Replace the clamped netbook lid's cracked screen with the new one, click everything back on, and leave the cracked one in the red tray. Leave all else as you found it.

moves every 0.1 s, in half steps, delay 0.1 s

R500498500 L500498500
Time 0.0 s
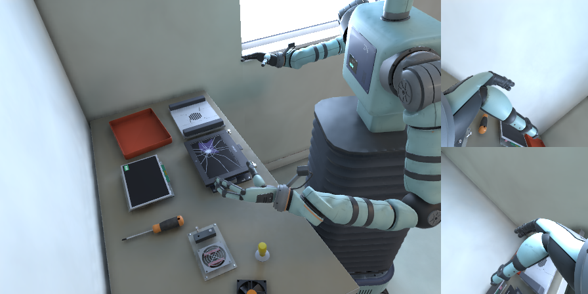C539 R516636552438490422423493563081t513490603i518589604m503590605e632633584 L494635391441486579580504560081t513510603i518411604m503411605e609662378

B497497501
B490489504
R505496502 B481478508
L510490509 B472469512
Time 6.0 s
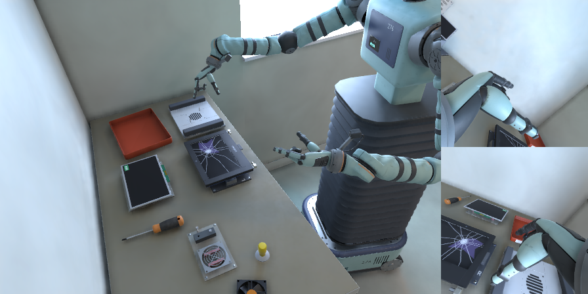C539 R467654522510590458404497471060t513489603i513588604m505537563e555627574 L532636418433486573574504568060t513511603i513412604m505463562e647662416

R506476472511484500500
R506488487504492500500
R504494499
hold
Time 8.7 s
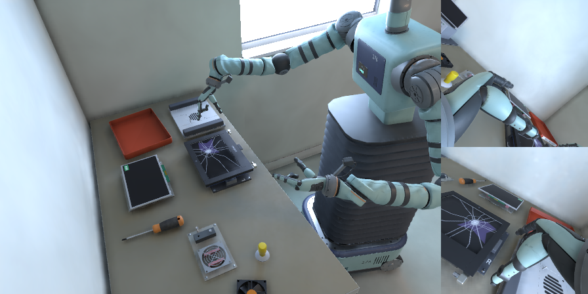C539 R469677517516593466408501461060t513489603i513588604m505537563e548653572 L531662418433487573574503568060t513511603i513412604m505463562e650681406

R503534501e489550511 L503534501e497538493
R503534501e490550513 L503534501501500502500e498540494
R504526500e487548516 L503528501e499534486
R503512501498500501500e485538517 L503514501e499516466
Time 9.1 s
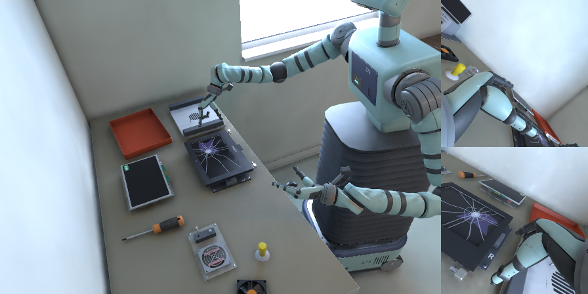C539 R469685517516593466408501461060t513489603i513588604m505537563e546664576 L531670418433487573574504568060t513511603i513412604m505463562e650689404

R503500501499500503500e490516513 L504500500e499504475
R504492500 L505494502501500502500e498500494
Le495500504
hold
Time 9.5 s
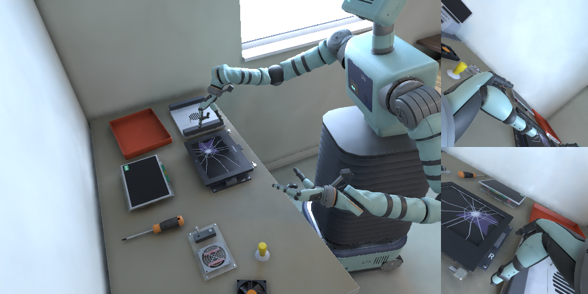C539 R469684517514593466408500461060t513489603i513588604m505537563e544666578 L532670418433486573574504568060t513511603i513412604m505463562e651689401

hold
R498520501t500502501i500498501 L490502508491502495500t500498501i500502501e484520519
R498532501t500507501i500493499 L482506515483504489500t500493501i500507499e473528525
R499522503t500510498i500488494 L478510520479506485500t500490498i499512494e465524520
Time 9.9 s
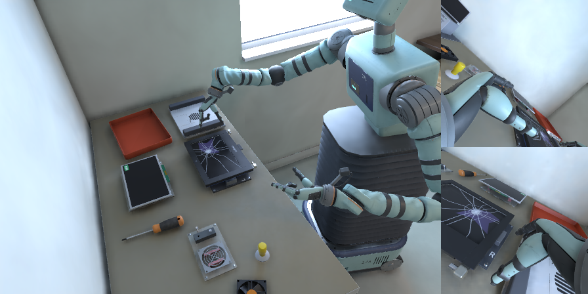C539 R469688517515593466408500461057t513491604i513585605m505537563e545667577 L530671420434493575575505566057t513509604i513415605m505463562e648692404

R501506502t500512494i500488489 L475510523474506482500t500488494i500512490e458518512
Ri499493491 L473510525471506481500i500507491
Ri500497494 L472510526473506481500i500503494
Rt497498492i500498496 L471510524472506479500t497502492i500502496
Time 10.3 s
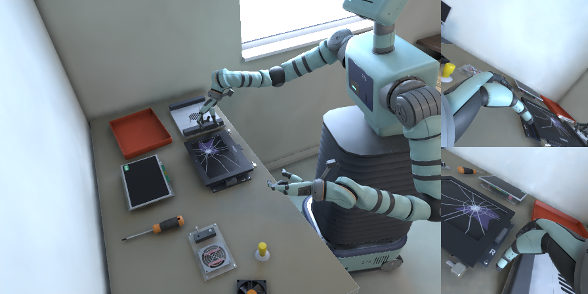C539 R468689517515593466408500461033t514509605i513572595m505537563e545668577 L524675425439517577579508561033t514492605i513428595m505463562e639695405

L471512524470506479500
Rt499498490i500499499 L470510527471506481500t499502490
Rt499501493 L470510529471506481500t499499493
Rt500502500i500497500m500500499 L472510526471506481500t500497500i500504499
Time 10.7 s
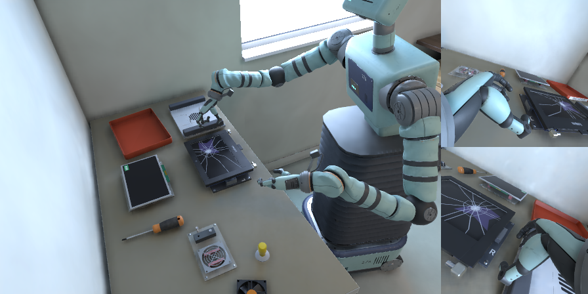C539 R468689517515593466408500461035t513506595i513570593m505537563e545668577 L517679431446542573583508556034t513494595i513430593m505463562e627694402

Rt500500499i499500500m501500500 L472510526472508479500t500500498i499500500
Rt500501498i500501500m501500500 L470510527472508479500t500499498i500499500
Rm500500501 L470510527471506481500
Rm499500500 L470510529471506481500i500499500
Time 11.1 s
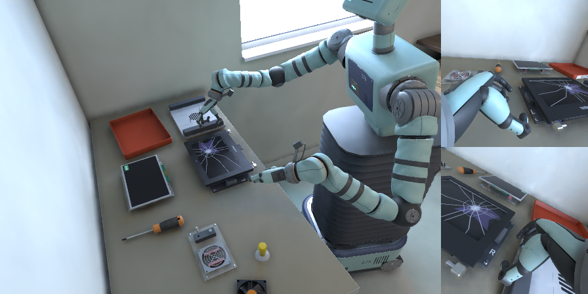C539 R468689517515593466408500461033t513508592i513570593m506537562e545668577 L510683436458564564587507550033t513492592i513430592m505463562e612690399

L470510529471506481500
L470510529471506481500
L470512529473508481500
L470512529473508481500
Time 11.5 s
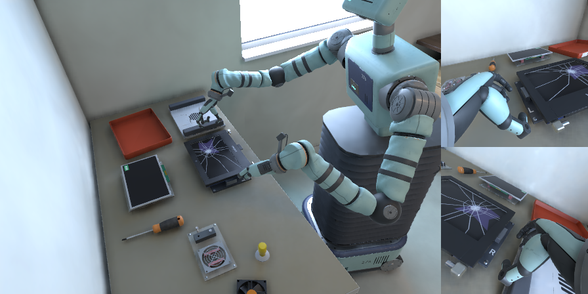C539 R468689517515593466408500461033t513508592i513571593m505537562e545668577 L504686442472582550590504544032t513491592i513429592m505463562e597685400

L472510526473506481500
L476506522476504483500
L484504519482504488500
L494502511
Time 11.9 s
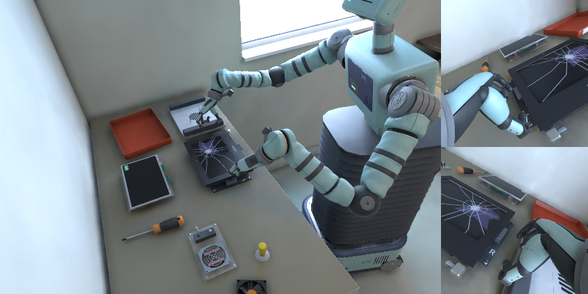C539 R468690517515593466408500461033t513508592i513571593m505537562e545668577 L499689446483592537591500541032t513491592i513429592m505463562e586681403

L499498503497500499500
hold
hold
hold
hold
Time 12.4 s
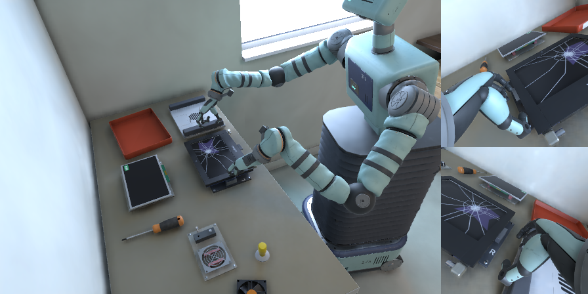C539 R468689517515593466408500461033t513508592i513571593m505537562e545668577 L498689447485593534592500540032t513491592i513429592m505463562e584680404

L503496501
L505494502
hold
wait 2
R513510489 L509512496500502500500
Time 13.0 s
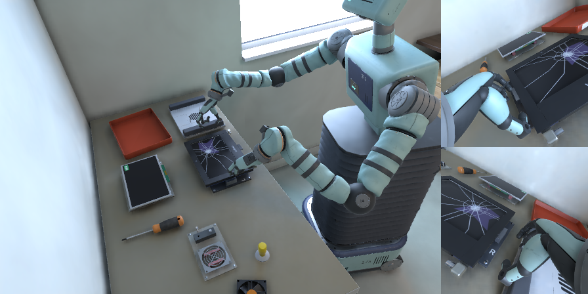C539 R468689517515593466408500461033t513508592i513571593m505537562e545668577 L498689447485593534592500540032t513491592i513429592m505463562e584680404

R523522476 L514524492
R524524473 L513526495
R519520477 L509522501
R512512487 L506512504
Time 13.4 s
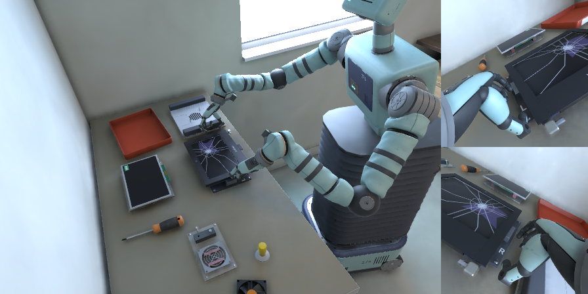C539 R472694512515593466408500461033t513508592i513571593m505537562e548672576 L500694446485593535592500539032t513491592i513429592m505463562e588683403

hold
hold
hold
R506498493 L498498507
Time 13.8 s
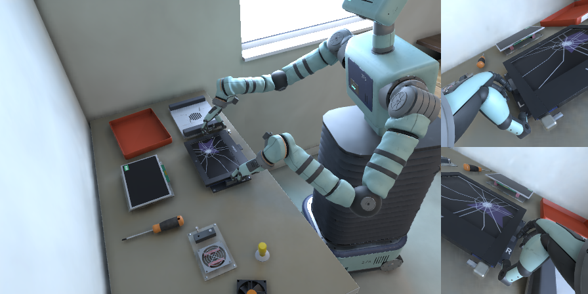C539 R473695511515593466408500461033t513508592i513571592m505537562e548672575 L501696446485593535592500539032t513491592i513429592m505463562e588683403

R508498486 L495498515
R509498486 L494498517
R508498486 L495498515
R506498487t502499501 L497496510t502501501
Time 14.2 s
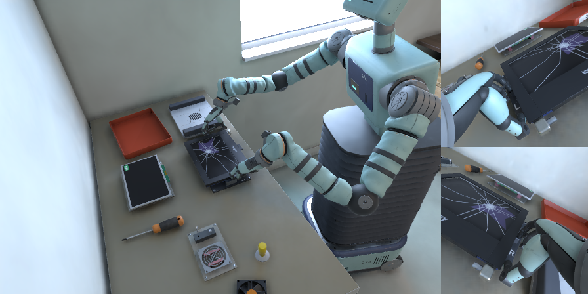C539 R474695510514593466408500461032t510509591i512571592m505537562e548672575 L500695448486593534592500540032t510491591i512430592m505463562e586683405

R506496489t503499501i500499501 L497494510t503501501
R506492489 L497492510
R506488489t504498501 L497488510t504501501i500499501
R506484489t505498500 L498482512t505501501
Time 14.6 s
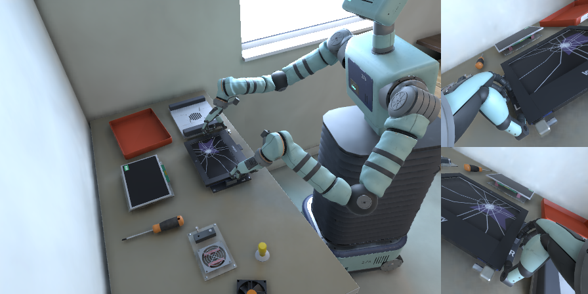C539 R474695510515593466408500462032t510509592i512570593m505537562e548672575 L500695448486593534592499540032t510492592i512430592m505463562e586683405

R508482488t505499500 L500480511i501499501
R509470490t506499501 L504468505t507501501i501499501
R512456487 L509456496t507502501
R527456464t507499501i501500500 L526456473
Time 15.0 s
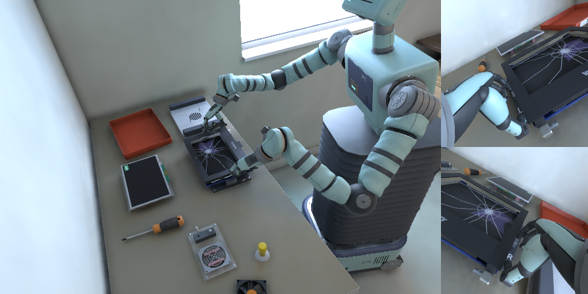C539 R474689509514593466408500461033t511508592i512570593m505537562e547670575 L500689447486593534592500540032t511491592i513430593m505463562e585681404

R545464439 L542464449t507502500
R558478424 L555480433t507502500
R564488417t507499500 L560490427t507502500
R565494414499500498500 L559496425i500498500
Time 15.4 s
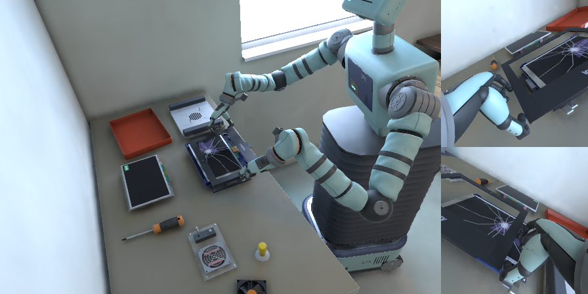C539 R485684495514593466408500461033t511508592i513570593m505537562e546671570 L511684433485593534592500539033t512492592i513430593m505463562e596679393

R563496415t507499500 L560498427t507501501
R564498417t508499500 L560496427500500500500t508501501e579492465
R564496417i500501499 L560496427e577492472
R564494417 L560496427i501499499e577490478
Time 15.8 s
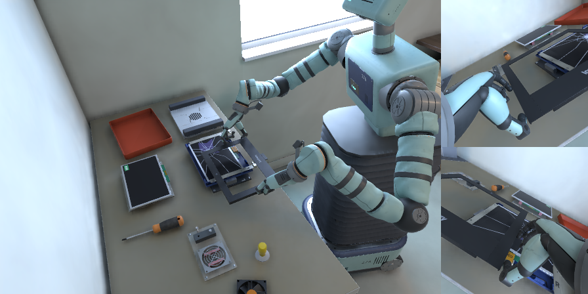C539 R497684477515593466408501461033t512508592i513570593m505537562e547673561 L524684416485593535592500539034t512492592i513428593m505463562e614677384

R566494416 L560498427i501500499e577490483
R566496416t509498500e496488450 L560498427i500501499e575490488
R564498417t509498501i500499501e481464462 L560498427t509501500e571490496
R562496418e475448463 L558496428i499501500e566490500
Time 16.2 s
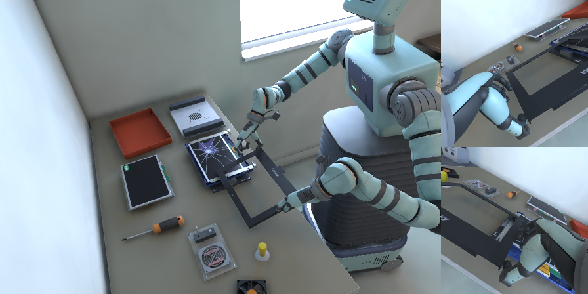C539 R509684462515593466408501460034t511508592i513571592m505537562e547673553 L535685400485593535592500538033t511492592i513428592m505463562e628675382

R565496419e477448453 L558496428e562492504
R565496419t510499500e493466438 L560496427t510501500e556494506
R564496417t510500500e512482427 L560496427e550494508
R564498417e521490423 L558498430e542496509
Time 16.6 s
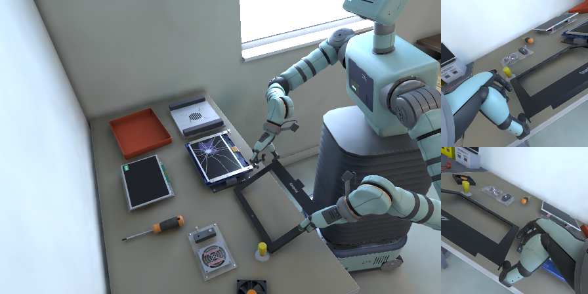C539 R521684445515593466408501460034t512507592i513570593m505537562e543663543 L548684383485593535592500538033t512492592i512429592m505463562e642673382

R562502422 L555502433t510501500e536498510
R551516439e523494444 L542518449e525508514
R537530458e512488465 L529532469e514518518
R519538477t511499500e508494482 L515538488e504524520
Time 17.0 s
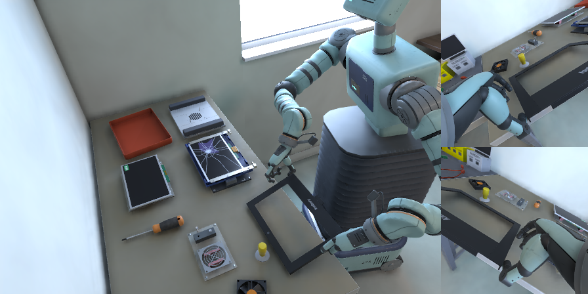C539 R533689430515593466408501460033t512508592i513570593m505537562e548661529 L559689368486593535592500538033t512492592i512429592m505463562e651674386

R510538492e510508492 L506540498
R506536498e509514496 L501536504
R506532498 L500532504
R506518498 L500518504
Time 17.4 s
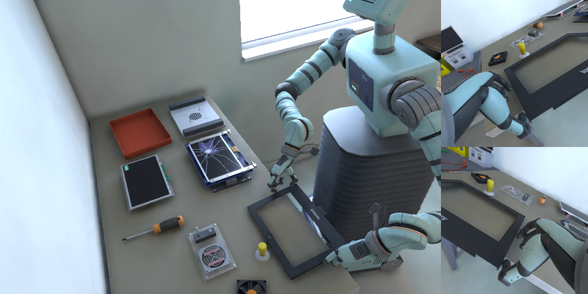C539 R533697429515593466408501460033t514508592i513570593m505537562e549663529 L560697367486593535592500538033t513492592i512429592m505463562e651679390

Lt509502501
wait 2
Rt508499500
L498496507
hold
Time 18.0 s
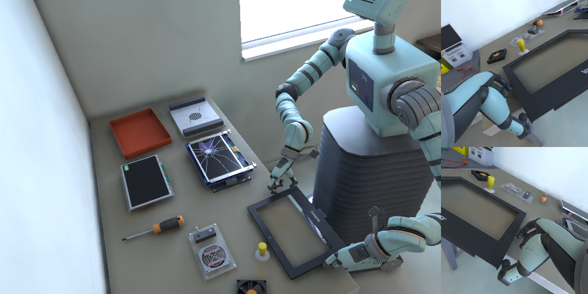C539 R533698429515593466408501460033t514508592i513570593m505537562e549664529 L560698367486593535592500538034t513493592i512429592m505463562e651679390

R506498498 L498498507
R504504500 L497500510
R504508500 L497506510t508501500
R504510500t507498501 L497510510
R504508500 L497508508
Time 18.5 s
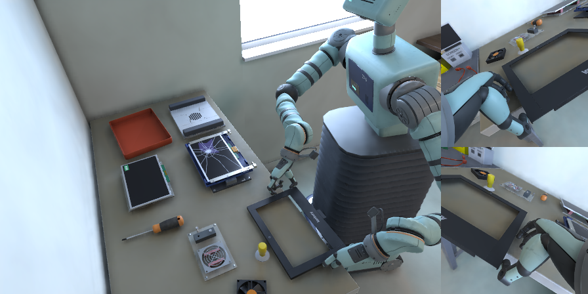C539 R533700430515593466408501460033t514508592i513570593m505537562e549665529 L560700367486593535592500538034t513493592i512429592m505463562e651680391

Lt508500500
R506500498
hold
Rt506499500
R504498499i499501500 L500496504
R503498503t506500500 L503496501
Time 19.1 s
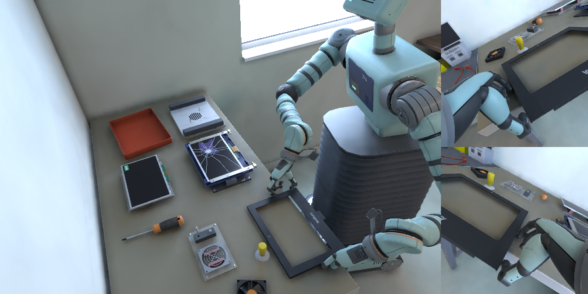C539 R533701430515593466408500460034t514507592i513570592m505537562e550665530 L559701367486593535592500538033t513492592i512429592m505463562e651681391

R502498506 L502496499t507501500
R500498506 L502496499
R500498504t504500500 L502494499t503501500
R500498504t502500499 L502494499500500500500
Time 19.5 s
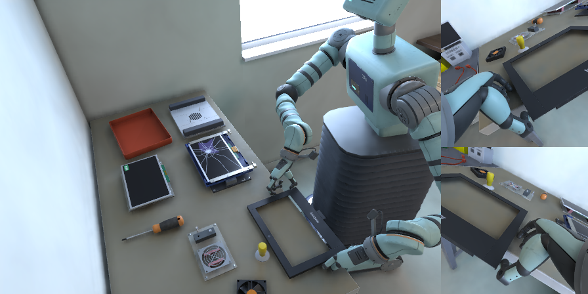C539 R533701431515593466408500460034t516508592i513571592m505537562e549665530 L560701366486593535592500539033t518492592i512429592m505463562e651680391

R499498509 L505494496t501500500
R497496514t499500499 L507492491t499500500
R495474515t496500500 L506472489t495499500
R498440512t495500500 L504440494
